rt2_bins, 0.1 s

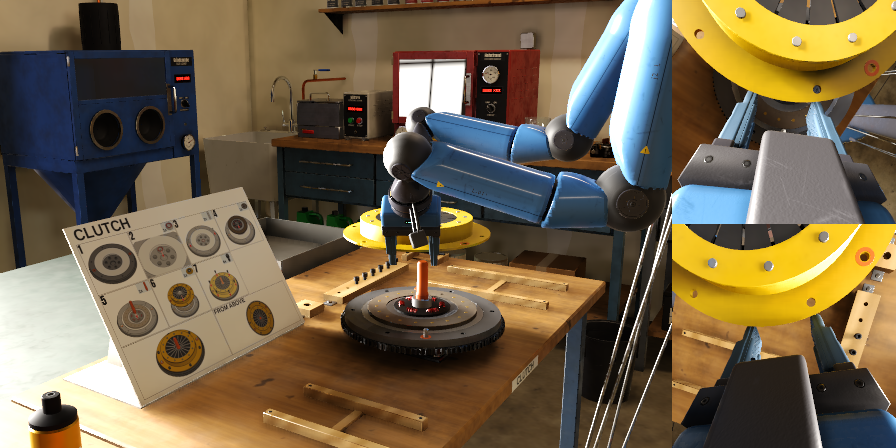R 528 -157 1002, -12 53 -84, 98 22 0, 60. L 457 140 1003, 10 -53 -84, -98 -22 2, 60. Base. Camera 132 1306 1343, 36 -90 -23, -93 -37 -1

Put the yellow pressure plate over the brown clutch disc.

0 122 142 128 128 128 128 92 122 142 128 126 127 128 93 128 128 128
